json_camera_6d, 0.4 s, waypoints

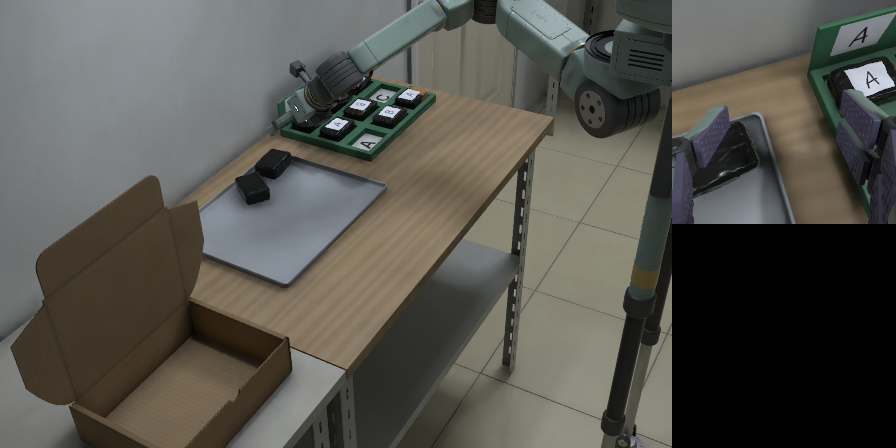R -94 -215 1849, -41 26 88, 78 -40 48, 84. Base. Camera 999, -5 -81 -59
{"arm": {"position": [-0.094, -0.215, 1.849], "rotation": [-0.477, -0.878, 0.033, 0.777, -0.404, 0.482], "gripper": 0.084}, "base": [0.000, 0.000, 0.000]}

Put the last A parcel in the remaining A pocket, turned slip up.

{"arm": {"position": [-0.168, -0.120, 1.728], "rotation": [-0.288, -0.957, -0.033, 0.911, -0.285, 0.299], "gripper": 0.084}, "base": [0.000, 0.000, 0.000]}
